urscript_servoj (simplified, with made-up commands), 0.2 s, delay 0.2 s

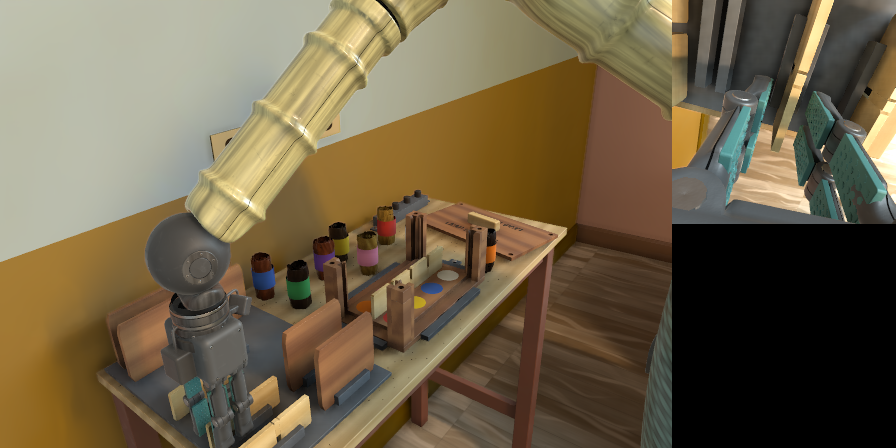R joints 131 -15 50 95 -39 -48 -19, 585 299 39, 0 0 -100, -100 -5 0, 30. Torso joints 504. Camera 125 539 507, 65 -65 -40, -73 -68 -6
servoj([2.2814, -0.2694, 0.8748, 1.6515, -0.6834, -0.8411, -0.3251])
rq_move(186)
set_torso([0.504])

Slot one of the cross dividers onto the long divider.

servoj([2.2819, -0.2693, 0.8739, 1.6524, -0.6844, -0.8376, -0.3242])
rq_move(254)
